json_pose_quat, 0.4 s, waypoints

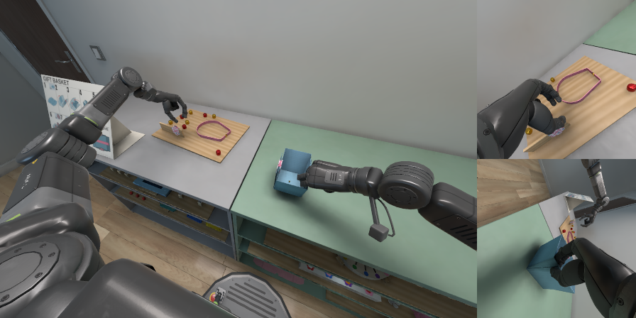R 441 -60 88, 50 18 -85, -14 98 12, 0, tips 16 42 122, 22 55 124, 7 54 123, -10 43 56, -22 42 51. L 571 510 127, 2 -18 -98, -96 26 -7, 30, tips 15 -24 124, 23 -69 126, 6 -69 125, -10 -40 66, -21 -39 59. Base. Head 22 44. Camera 93 32 509, 63 27 -73, 37 -93 -2
{"right": {"position": [0.441, -0.060, 0.088], "rotation": [0.265, -0.054, 0.960, 0.077], "gripper": 0.000, "thumb": [0.016, 0.042, 0.122], "index": [0.022, 0.055, 0.124], "middle": [0.007, 0.054, 0.123], "ring": [-0.010, 0.043, 0.056], "little": [-0.022, 0.042, 0.051]}, "left": {"position": [0.571, 0.510, 0.127], "rotation": [0.046, 0.604, -0.791, 0.079], "gripper": 0.030, "thumb": [0.015, -0.024, 0.124], "index": [0.023, -0.069, 0.126], "middle": [0.006, -0.069, 0.125], "ring": [-0.010, -0.040, 0.066], "little": [-0.021, -0.039, 0.059]}, "base": [0.000, 0.000, 0.000], "head": [0.378, 0.764]}

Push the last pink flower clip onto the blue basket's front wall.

{"right": {"position": [0.441, -0.060, 0.086], "rotation": [0.260, -0.053, 0.961, 0.079], "thumb": [0.016, 0.050, 0.119], "index": [0.022, 0.048, 0.121], "middle": [0.006, 0.049, 0.120], "ring": [-0.010, 0.043, 0.057]}, "left": {"position": [0.575, 0.566, 0.095], "rotation": [0.048, 0.664, -0.742, 0.078], "gripper": 0.029, "little": [-0.021, -0.039, 0.060]}}
